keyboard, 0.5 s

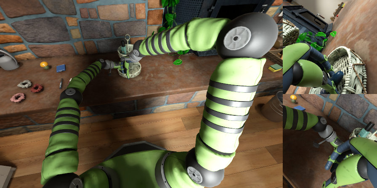R -97 518 567, -13 99 -8, -50 1 87, 49, tips 15 9 146, 23 73 144, 7 73 144. L -156 713 837, 22 85 48, -91 35 -21, 20, tips 14 -25 147, 23 -59 144, 6 -60 144. Camera 762, 0 79 61, 100 0 0

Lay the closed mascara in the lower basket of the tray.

L> d1 f8 w1 k2 j6 x15
